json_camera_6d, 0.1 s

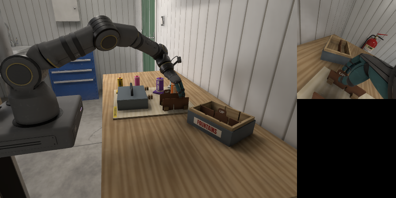R 143 -22 793, 35 87 34, 13 31 -94, 18, tips 13 24 105, 18 54 105, 3 55 105. Base. Camera 370, -1 -92 -39
{"arm": {"position": [0.143, -0.022, 0.793], "rotation": [0.925, -0.379, 0.005, 0.134, 0.314, -0.940], "gripper": 0.018, "thumb": [0.013, 0.024, 0.105], "index": [0.018, 0.054, 0.105], "middle": [0.003, 0.055, 0.105]}, "base": [0.000, 0.000, 0.000]}

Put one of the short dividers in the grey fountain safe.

{"arm": {"position": [0.143, -0.017, 0.795], "rotation": [0.925, -0.379, 0.006, 0.134, 0.314, -0.940], "gripper": 0.018, "thumb": [0.013, 0.024, 0.105], "index": [0.018, 0.054, 0.105], "middle": [0.003, 0.055, 0.105]}, "base": [0.000, 0.000, 0.000]}
